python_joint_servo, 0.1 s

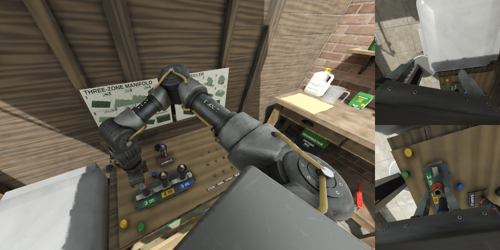R joints 101 9 -112 112 -67 3 117, 443 -76 159, 0 0 -100, 96 -28 0, 35. L joints 140 46 -132 121 -72 27 -151, 441 354 346, 0 0 -100, 80 -60 0, 110. Torso joints 817. Base. Camera 115 -56 693, 58 -51 -64, -66 -75 0
right.servo_j([1.762, 0.163, -1.956, 1.947, -1.176, 0.049, 2.037])
right.gripper.move(0.035)
left.servo_j([2.451, 0.809, -2.297, 2.104, -1.252, 0.471, -2.631])
left.gripper.move(0.110)
torso.move(0.817)
base.move(0.000, 0.000, 0.000)

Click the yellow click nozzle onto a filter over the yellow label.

right.servo_j([1.791, 0.122, -1.928, 1.946, -1.188, 0.087, 2.115])
right.gripper.move(0.042)
left.servo_j([2.453, 0.810, -2.298, 2.101, -1.254, 0.474, -2.636])
torso.move(0.816)
